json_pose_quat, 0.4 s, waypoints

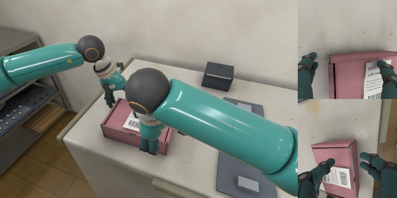R 518 -84 879, 34 1 -94, -94 6 -34, 55, tips 0 -36 146, 12 35 147, -12 36 147. L 639 63 841, 17 -29 -94, -5 -96 29, 126, tips 0 75 145, 12 -74 147, -12 -74 147. Base. Camera 244 -153 1269, 70 24 -68, 32 -95 0
{"right": {"position": [0.518, -0.084, 0.879], "rotation": [0.129, -0.676, 0.716, -0.117], "gripper": 0.055, "thumb": [0.000, -0.036, 0.146], "index": [0.012, 0.035, 0.147], "middle": [-0.012, 0.036, 0.147]}, "left": {"position": [0.639, 0.063, 0.841], "rotation": [0.147, 0.985, -0.013, 0.088], "gripper": 0.126, "thumb": [0.000, 0.075, 0.145], "index": [0.012, -0.074, 0.147], "middle": [-0.012, -0.074, 0.147]}, "base": [0.000, 0.000, 0.000]}

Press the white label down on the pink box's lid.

{"right": {"position": [0.524, -0.087, 0.849], "rotation": [0.122, -0.677, 0.717, -0.116], "thumb": [0.000, -0.037, 0.146], "index": [0.012, 0.036, 0.146]}, "left": {"position": [0.639, 0.067, 0.829], "rotation": [0.123, 0.989, -0.012, 0.083], "gripper": 0.118, "thumb": [0.000, 0.059, 0.151]}}
